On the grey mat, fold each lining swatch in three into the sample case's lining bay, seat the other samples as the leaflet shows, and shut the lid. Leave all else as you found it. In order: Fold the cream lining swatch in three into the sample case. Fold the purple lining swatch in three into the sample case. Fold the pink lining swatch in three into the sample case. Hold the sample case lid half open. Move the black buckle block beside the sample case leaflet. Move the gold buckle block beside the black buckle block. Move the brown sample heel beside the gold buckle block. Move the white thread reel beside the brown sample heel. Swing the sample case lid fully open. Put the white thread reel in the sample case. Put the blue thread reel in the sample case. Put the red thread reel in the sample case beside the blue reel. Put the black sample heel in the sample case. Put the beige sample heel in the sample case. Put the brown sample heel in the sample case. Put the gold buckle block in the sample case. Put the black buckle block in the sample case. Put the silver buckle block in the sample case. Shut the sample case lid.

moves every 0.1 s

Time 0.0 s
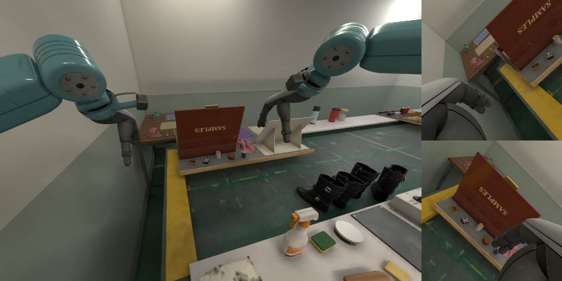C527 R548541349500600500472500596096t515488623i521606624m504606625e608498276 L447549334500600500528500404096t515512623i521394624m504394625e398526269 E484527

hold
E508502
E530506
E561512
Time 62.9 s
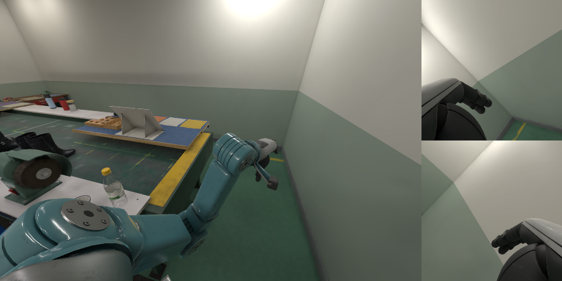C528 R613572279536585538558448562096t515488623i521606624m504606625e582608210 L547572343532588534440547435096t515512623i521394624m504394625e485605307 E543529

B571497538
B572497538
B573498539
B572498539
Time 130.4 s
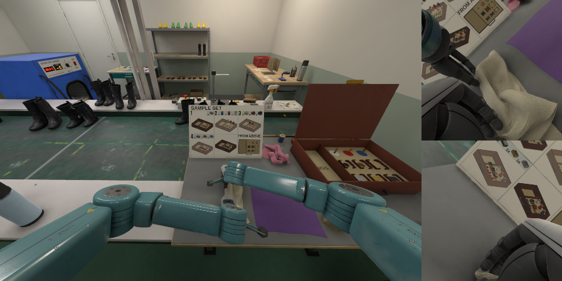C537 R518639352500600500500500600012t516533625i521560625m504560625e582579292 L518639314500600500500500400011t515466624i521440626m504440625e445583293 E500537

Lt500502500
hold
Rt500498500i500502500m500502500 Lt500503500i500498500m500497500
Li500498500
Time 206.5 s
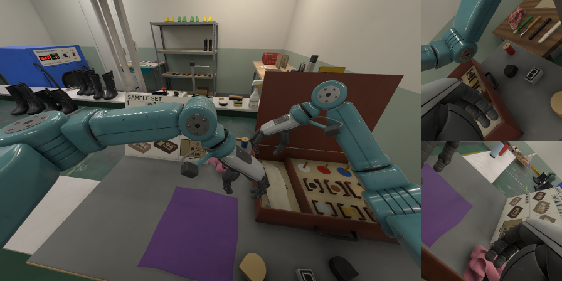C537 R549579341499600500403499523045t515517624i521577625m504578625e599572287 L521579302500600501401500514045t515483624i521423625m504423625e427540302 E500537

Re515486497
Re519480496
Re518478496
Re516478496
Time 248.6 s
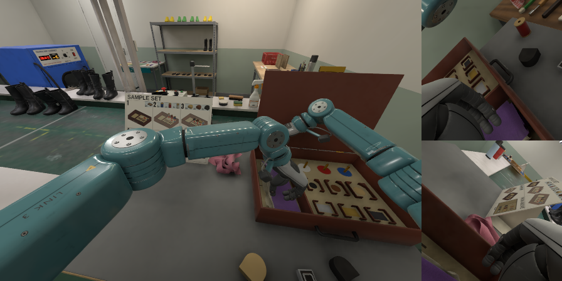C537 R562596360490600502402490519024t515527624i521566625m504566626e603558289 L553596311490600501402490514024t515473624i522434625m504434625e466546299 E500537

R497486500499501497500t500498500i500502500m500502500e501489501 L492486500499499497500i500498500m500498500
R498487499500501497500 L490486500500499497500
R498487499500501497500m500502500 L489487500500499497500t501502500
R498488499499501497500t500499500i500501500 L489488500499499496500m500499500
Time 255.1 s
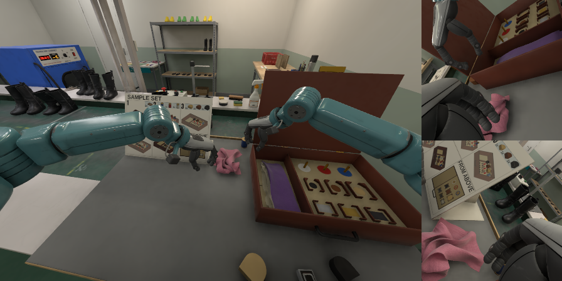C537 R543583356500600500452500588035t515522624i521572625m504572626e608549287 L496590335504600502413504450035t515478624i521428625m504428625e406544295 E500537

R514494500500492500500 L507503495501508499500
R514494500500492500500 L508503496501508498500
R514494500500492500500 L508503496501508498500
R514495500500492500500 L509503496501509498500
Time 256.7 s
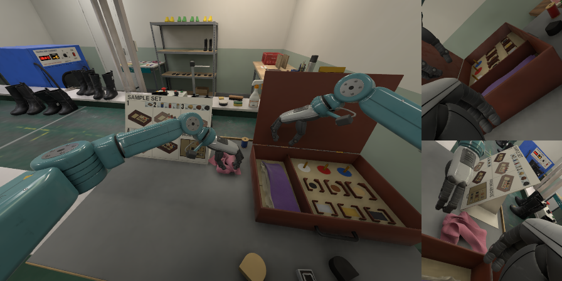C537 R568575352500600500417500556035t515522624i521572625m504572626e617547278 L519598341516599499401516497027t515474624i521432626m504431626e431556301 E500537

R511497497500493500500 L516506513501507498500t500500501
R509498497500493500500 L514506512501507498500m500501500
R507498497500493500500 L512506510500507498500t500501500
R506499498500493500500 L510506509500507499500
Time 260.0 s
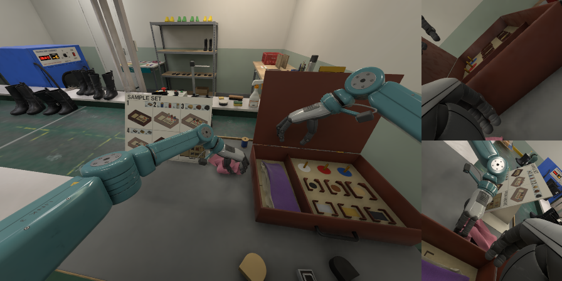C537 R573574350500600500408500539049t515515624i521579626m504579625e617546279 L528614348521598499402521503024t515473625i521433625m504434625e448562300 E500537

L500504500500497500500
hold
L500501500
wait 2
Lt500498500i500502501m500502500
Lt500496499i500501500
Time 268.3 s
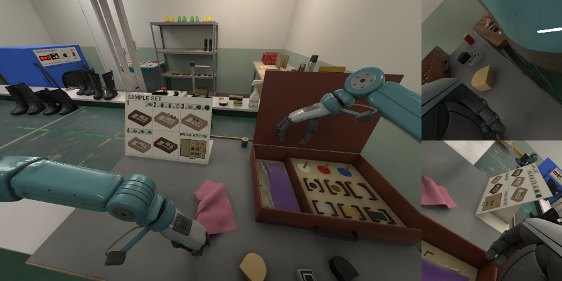C537 R573574350500600500408500539049t515515624i521579626m504579625e617546279 L489612281500600500401500514000t515456622i521448624m504445624e395548288 E500537

L500500500
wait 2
R500500499 L500501500t501497499i499503499m501502500
R499500497501499500500 Lt501505501i500497500m500498500
R499500496501498500500 L500501500t501508502i500494501m500496501
R499500496500498500500 L500502500t501510502i500493501m500495501
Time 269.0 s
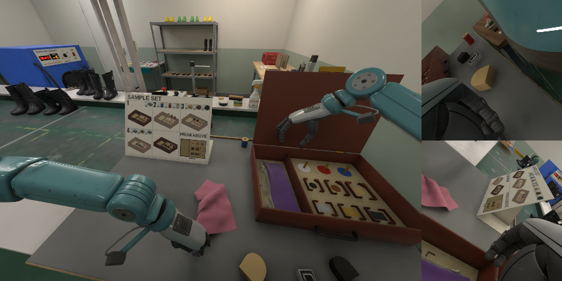C537 R573574349500600501407500538049t515515624i521579626m504579625e617547278 L489612281500600500401500514003t515462624i521444625m504443625e395548288 E500537

R498500495 Lt500508501i500493501m500495501
R497500494500499500500 L500501500
R497500494500498500500 L500500500501500500500t500505500i500495500m500495500
R497500493 Lt500503500i500497500m500497500
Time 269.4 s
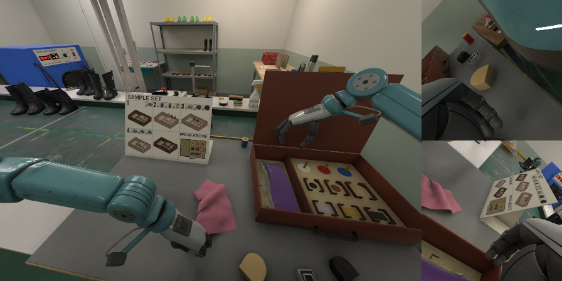C537 R572574346500600501407500536049t515515624i521579626m504579625e618547277 L489612281500600501401500514017t515469624i521437625m504437625e395548288 E500537

R496501492500498500500 L500501500t500506500i500494500m500494500
R495501492500498500500m500499500 Lt500503500i500497500m500497500
R494500491500498500500 L500499500t500506500i500494500m500494500
R493500490500498500500 L500497500500499500500t500503500i500498500m500498500
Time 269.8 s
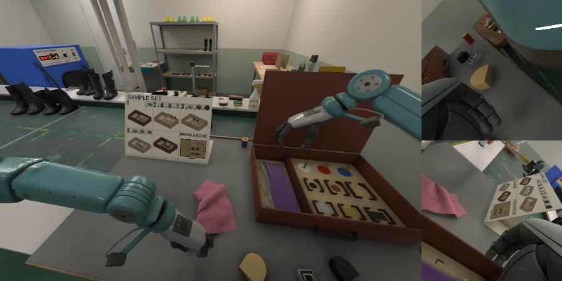C537 R569574342500600501406500533049t515514624i521579626m504579625e620547276 L489612281500600501401500513027t515474624i521432625m504432626e395548288 E500537

R492500489500498500500 L499493501500498500500t500505500i500495500m500495500
R492500488499497500500 L498489502500498500500t500503500i500497500m500498500
R492500488 L497486503500498500500t500505500i500495500m500496500
R491500488500498500500t500501500 L496484503500497500500t500503500i500498500
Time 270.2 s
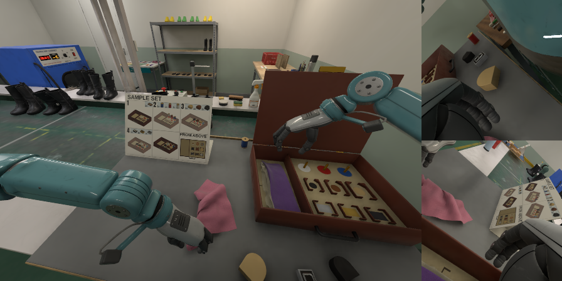C537 R566574337501600500405500530049t515514624i521579626m504579625e621548274 L488607282500600501401500510036t515479624i521427626m504428626e394546287 E500537

R490500487500497500500 L496483504500497501500t500504500i500496500m500496500
R489500485500496501500 L495484505500498501500
R486501484500495501500 L495487506500498500500t500504500i500496500m500496500
R483502483500494500500 L496490507500496500500
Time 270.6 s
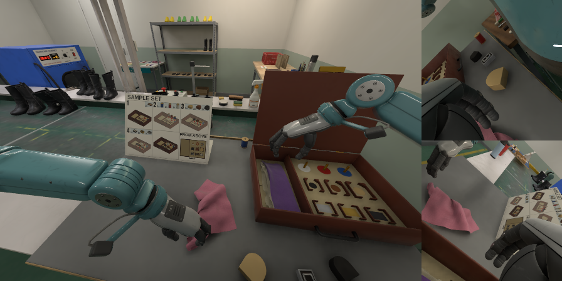C537 R560574331500600501403500524048t515515624i521579626m504579625e622549272 L486601284500600501400500506044t515482624i521424626m504424626e391542285 E500537

R478503480500493500500e500498500 L495493511500491500500
R474503478500492500500 L495495516500488500500
R471504477500492500500 L495496522500486500500e495495496
R469505477499493500500 L495497528500486500500e496495497
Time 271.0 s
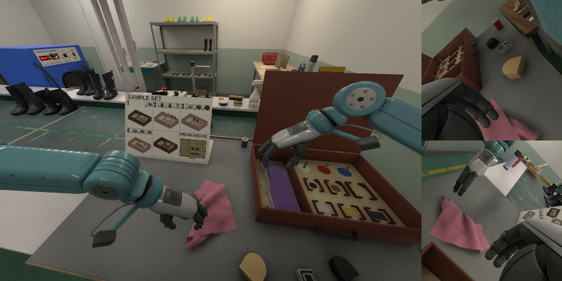C537 R549576321501600501401500513048t515515624i521579626m504579625e622548273 L484599292500600500401500488046t515484624i521423626m504423626e389540283 E500537

R469506477499493500500 L495497531500487500500e497497498
R468506478500493501500 L496497532500487500500e500498500
R469507479500493501500 L497498533501486500500e502499502
R471508480500493500500 L498498532501487500500e503499503
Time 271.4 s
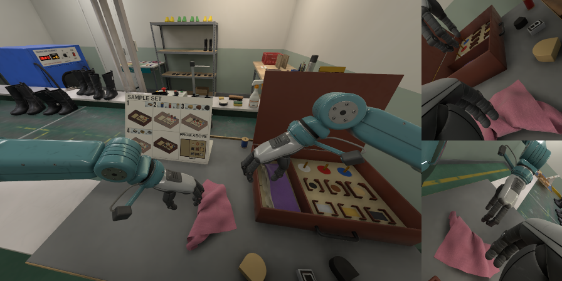C537 R535579312500600501400500502048t515515624i521579626m504579625e618550277 L482598306500600500405500468046t515484624i521423626m504423626e389539283 E500537

R473508483500493500500 L499499528500487500500e504499504
R476508485500493500500 L501500525500487500500
R479509488499494500500 L503501522501489500500
R482509490499495501500 L504501519501490500500
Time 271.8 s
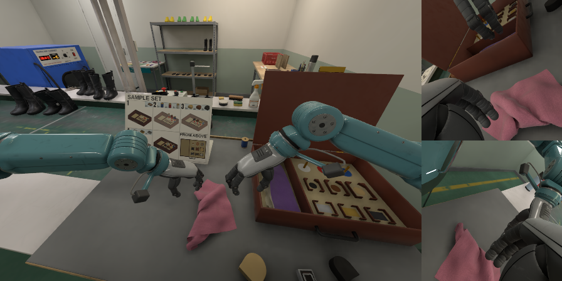C537 R525582306501600500400501493048t515515624i521579626m504579625e612552283 L483598317500600500412500452046t515484624i521423626m504423626e392539285 E500537

R484511491500496501500 L505502517500490500500
R486513492500496500500 L507503516500490500500
R487514493500497500500 L508504515501491500500
R487515494500497500500 L509504514501491500500
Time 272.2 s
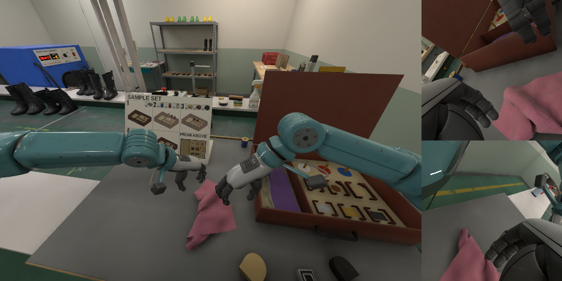C537 R519588302500600500401500487048t515515624i521579626m504579625e608556285 L486599323500600500420500440046t515484624i521423626m504423626e396540289 E500537

R488515494500497500500 L509504512500492500500
R489516495500497500500 L509505511500492500500
R491516496500497500500 L509505510501492500500
R492515497 L510505510501493500500
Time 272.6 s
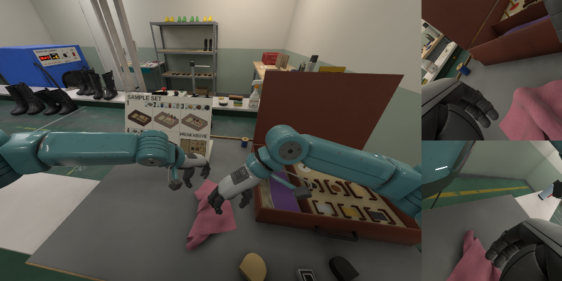C537 R515595300501600500401501483048t515515624i521579626m504579625e605560287 L490601328499600501428500431046t515484624i521423626m504423626e402542292 E500537

R493514498500498501500 L510505508500494499500
R494514498500497501500 L509505507500494499500
R494513498 L508505506500494500500
R495511499500499500500 L507504505500495500500e510499505
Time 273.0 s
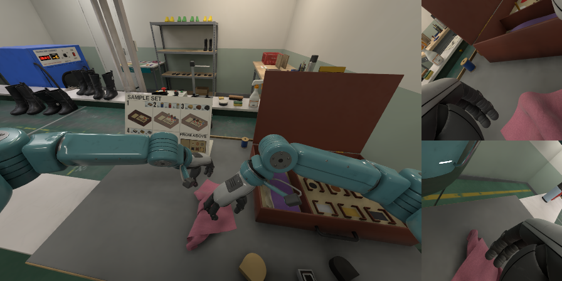C537 R512601299500600500402500480048t515515624i521579626m504579625e603563288 L494603331500600500434500424046t515484624i521423626m504423626e406544295 E500537

R498506500 L504502503
hold
hold
R499504500 L501504500
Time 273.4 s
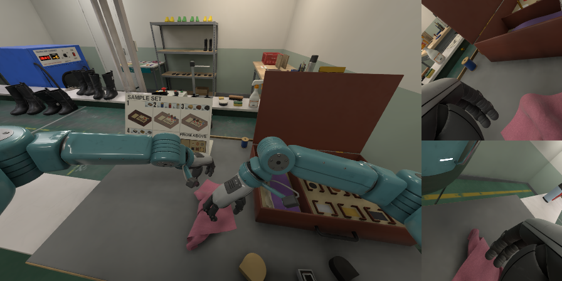C537 R511602299500600500402500480048t515515624i521579626m504579625e602564288 L494604332500600500435500424046t515484624i521423626m504423626e408543296 E500537

R499509500 L501508500500499500500
R499512501 L501511500
R498513501e499503500 L500512500500498500500t500499500i500501500m500501500
R497515501 L501513500
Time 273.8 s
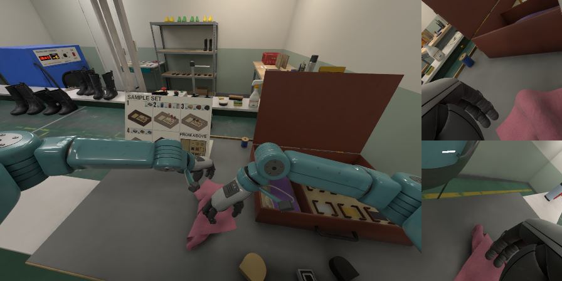C537 R511607300500600500402500480048t515515624i521579626m504579625e602566287 L494609332500600500437500422045t515483624i521423626m504423626e409546296 E500537

R498516501 L501513499500498500500
R498515501501501500500 L501513500
R498514500 L501513500500498501500
R499513500 L500511500
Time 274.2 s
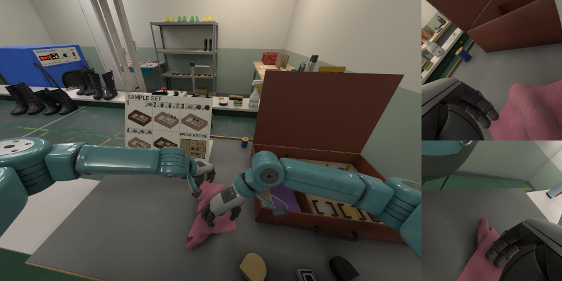C537 R510614300500600501402500481048t515515624i521579626m504579625e601569287 L495614332499600500439500421044t515483624i521423626m504423626e410550296 E500537

R499511501 L500508500500499500500
L500505500
hold
R500500500
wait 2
R500501500 L500501500
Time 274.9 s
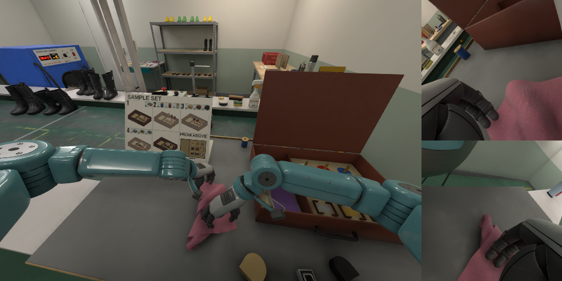C537 R510616300500600501402500481048t515515624i521579626m504579625e601570286 L495616332500600500440500420044t515483624i521423626m504423626e410551296 E500537

R500503500 L500502500
R500504500 L500502500
R500504500 L500502500
R500503500
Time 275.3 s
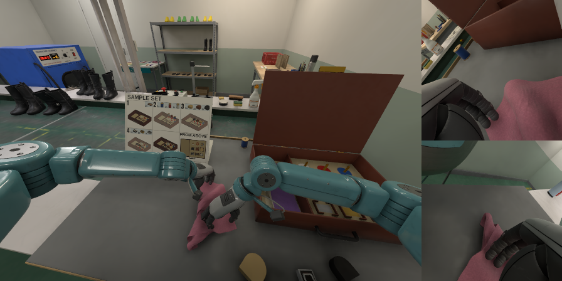C537 R510617300500600501402500481048t515515624i521579626m504579625e601571286 L495617332500600500440500420044t515483624i521423626m504423626e410552296 E500537

R500503500 L500502500
R500504500i500499500
R500504499 L500502500
L500502500
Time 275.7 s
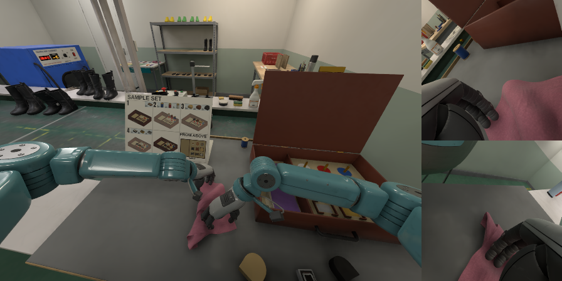C537 R509618300499600501402499481048t515515624i521578625m504578625e601571286 L495617332500600500440500420044t515483624i521423626m504423626e410552296 E500537

R501503500t500503500i500498500m500498500 L500502500t500498500i500503500m500503500
Rt500504500m500499500 L500502500t501496500m500502500
Rt501509499i500494500m500497500 L500502500t501491499i500506499m500503499
R501504500t501514498i500490499m500496499 L500503500t501486497i499509498m500505498
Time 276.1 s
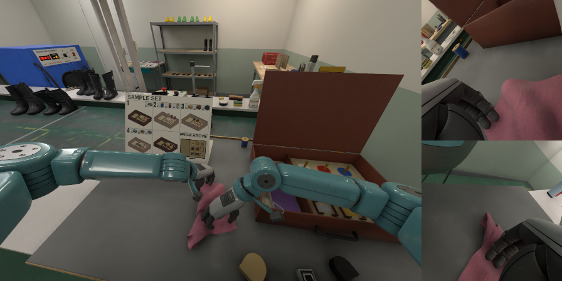C537 R509618300499600501402499481043t515519624i521577625m504577625e601571286 L495618332500600500440500420038t515479624i521427625m504425625e411553296 E500537

Rt501513497i500489498m500495499 Lt501489498m500505499
Rt500507499i500491499 Lt500495500i500504500
Rt500500501m500497500 L500502500t500501501i500501501
Rt499496501i500497500 L500503500t499503501
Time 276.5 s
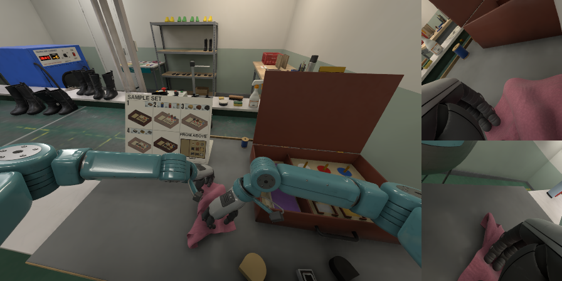C537 R509618300499600501402499481027t516529623i521571625m504571624e601571286 L495618332500600501440500420024t516470623i521434625m504430624e411553296 E500537

Rt499496501i500497500m500499501 Lm500502501
hold
Rt500498501 L500504499t500503501
Rt500497501i500499500 Lt500503501i500497500
Rt500495501i500500501m500501500 Lt499505501i501496501m500499500
Rt500495500i500501500m500502500 Lt499506501i501495501m500498500
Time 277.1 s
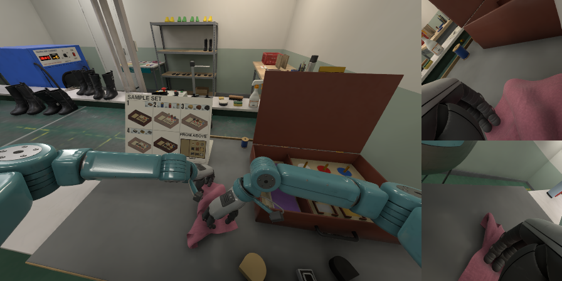C537 R509618300499600501402499481032t515524624i521572625m504571625e601571286 L495618332500600501440501420025t516471623i521433625m504431625e411553296 E500537

Rt500495500i500501500 Lt499507501i500495501
Rt500496500i500501500 Lt499508501m500498501
Rt500500501i500498500m500498500 L500503499t500506501i500497501m500500501
Rt500505500m500499500 Li501497501
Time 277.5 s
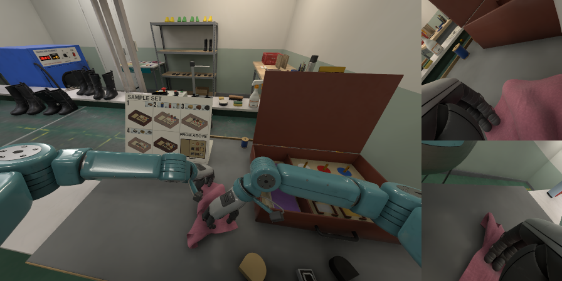C537 R509618300499600501402499481035t515521624i521572625m504572625e601571286 L495618332500600501440500420028t515474624i521432625m504430625e411553296 E500537

Rt501511498i500495499m500497499 Lt500503501
Rt501515497i500491499m500496499 Lt500497500i500502500m500501500
Rt501512497m500496499 Lt500492499i500505499m500503499
Rt500508498i500492499m500496500 Lt501487497i500508498m500505499
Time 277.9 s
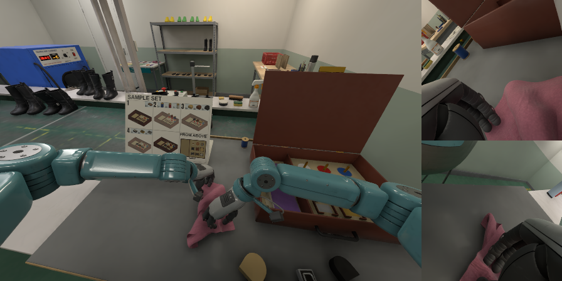C537 R509618300499600501402499481017t516536622i521567625m504568624e601571286 L495618332500600501440501420024t515471624i521433625m504431625e411553296 E500537

Rt500505499i500493499m500496500 Lt501488497i500509498
Ri500493499 Lt501490497i500509498m501504499
Rt500503500i500493499m500497500 L499503500m501504499
Rt500503500m500497500 Li500503499
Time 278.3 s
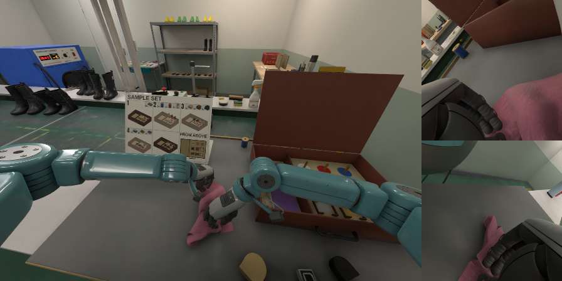C537 R509618300499600501402499481009t517539621i521563624m504564624e601571286 L495618332500600501440500420008t516460621i521441623m504435624e411553296 E500537

Rt500504500i499494499m500496500 L500503500t500497500m500504500
R502504500t500504499i499495499m500496499 L500504500i500503500
Rt500504499i500495499m500496499
R502504501i500495499m500496499 L499504499t500496499i500503499m500504499
Lt500495499i499504499m500505499
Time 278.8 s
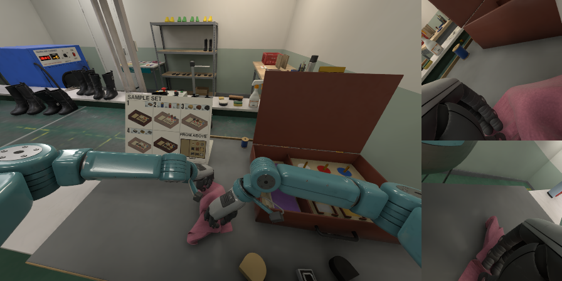C537 R509618300499600501402499481004t516541622i521560624m504561624e601571286 L495618332500600501439501420006t516460621i521442624m504436624e411553296 E500537

Rt500504499i500495499
Rt500505499i500494499m501497500
L499503500t500495499i500505499m500503500
Rt500506498m500496499
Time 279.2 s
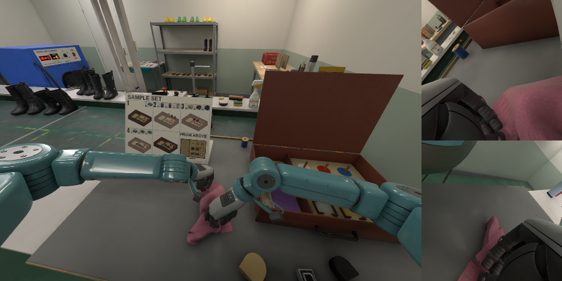C537 R509618300499600501402499481004t517541622i521559624m504561625e601571286 L495618332500600501440500420002t517458622i521442624m504441624e411553296 E500537

Ri499493498 L499504501i500506499
Rm500496499 Lt500495499i500507498m500502500
L499504500
Rt500507498i500493498 Lt500494498i500507498
R502504501 L499503501t499493498i500508498m500502500
Rm500496499
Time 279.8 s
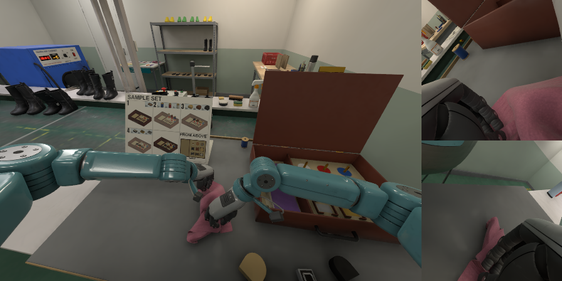C537 R509618300499600501402499481003t516541622i521559625m504560625e601571286 L495618332500600501439500420000t518457622i521443625m504444624e411553296 E500537

L499504501
Ri500492498m500495499 L499504500t499493497i499509497m500502499
hold
Rt500508497
hold
Ri499492497
R502504500
R502502500 L498501500
R502499501 L498499500
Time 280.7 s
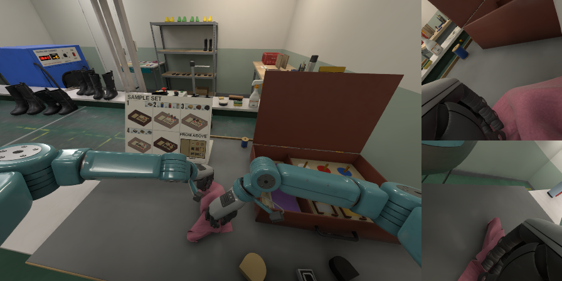C537 R509618300499600501402500481002t516541623i521558625m504558625e601571286 L495618332500600500440500420000t517458622i521444625m504445623e411553296 E500537

R501495501 L499495500
R501491500 L500491501
R500488500m501497499 L500488501500501500500
R500486500500501499500 L500486500500502500500
